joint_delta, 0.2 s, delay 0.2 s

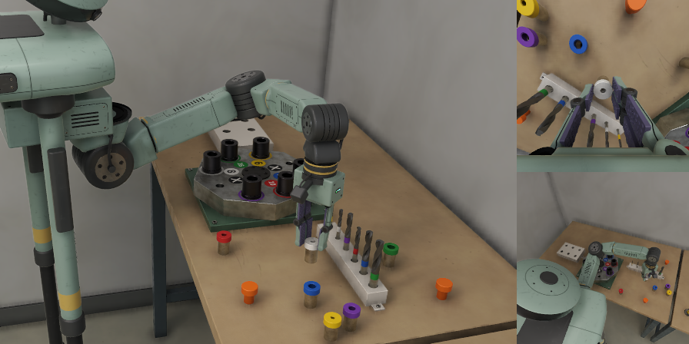R joints -2 107 77 99 71 99 53, 539 -378 103, 0 -1 -100, -45 89 -1, 31. Torso joints 607. Base. Camera -100 -1281 787, 44 78 -44, 88 -46 5

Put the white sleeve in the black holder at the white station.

R330524416628427522384470 B500500500
